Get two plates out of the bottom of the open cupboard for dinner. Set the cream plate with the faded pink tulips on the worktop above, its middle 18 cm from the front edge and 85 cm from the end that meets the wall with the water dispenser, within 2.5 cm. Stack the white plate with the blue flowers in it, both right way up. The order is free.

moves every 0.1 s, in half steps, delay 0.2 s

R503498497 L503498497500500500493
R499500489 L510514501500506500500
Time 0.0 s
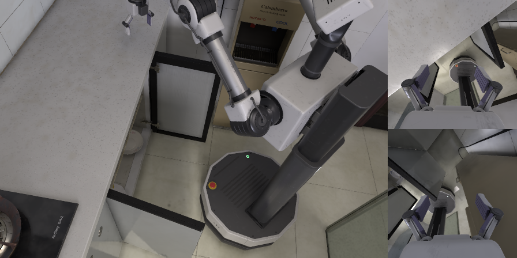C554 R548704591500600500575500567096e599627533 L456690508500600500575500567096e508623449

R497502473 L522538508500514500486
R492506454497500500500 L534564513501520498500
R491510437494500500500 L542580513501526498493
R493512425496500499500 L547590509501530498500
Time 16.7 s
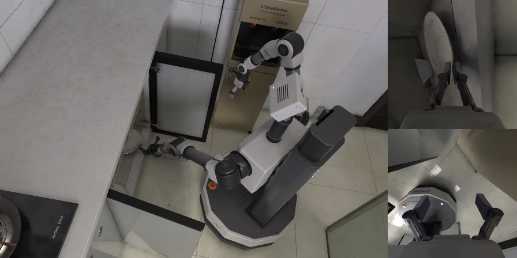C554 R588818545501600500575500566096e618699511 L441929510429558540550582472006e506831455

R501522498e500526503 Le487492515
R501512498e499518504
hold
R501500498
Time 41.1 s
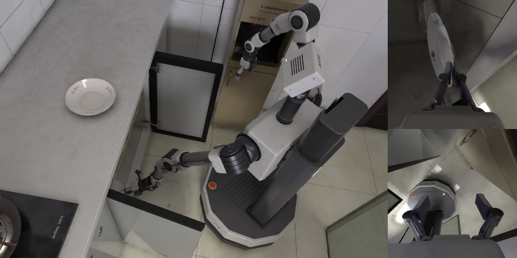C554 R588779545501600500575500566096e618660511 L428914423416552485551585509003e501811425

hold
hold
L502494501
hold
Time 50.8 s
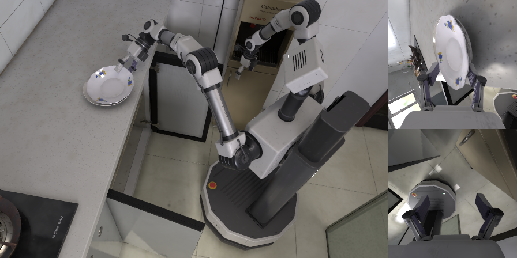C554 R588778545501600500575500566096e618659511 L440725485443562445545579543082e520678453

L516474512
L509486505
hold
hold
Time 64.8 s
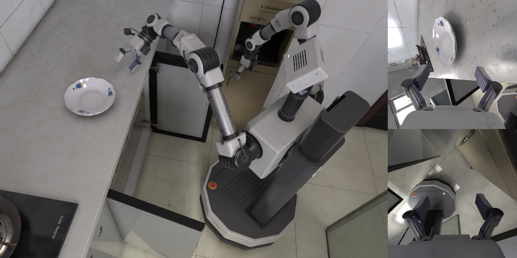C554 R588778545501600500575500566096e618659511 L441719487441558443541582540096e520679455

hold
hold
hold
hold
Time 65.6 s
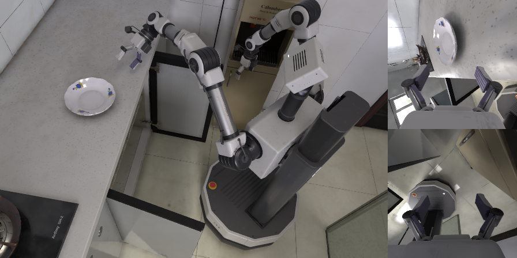C554 R588778545501600500575500566096e618659511 L441719487441558443541582540096e520679455

done
